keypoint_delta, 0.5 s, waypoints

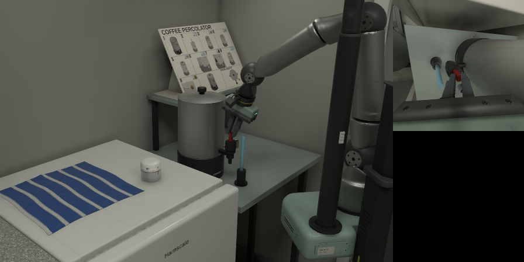R 126 492 1362, -24 95 22, -80 -32 51, 12. Base. Camera 686, 0 34 94, 100 -1 0

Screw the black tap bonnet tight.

R499501500471495489528504510 B500500500
